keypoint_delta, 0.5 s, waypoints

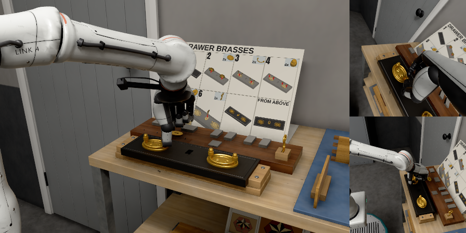R -36 411 853, 0 100 0, -4 0 100, 4, tips 25 47 155, 26 83 156, 9 63 102, -14 58 91, -31 57 82. Base. Camera 471, -1 37 93, 100 3 0

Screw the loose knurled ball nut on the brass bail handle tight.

R500500500500499505501499496t487510500i511491499m500500500r500500499l500500500 B500500500
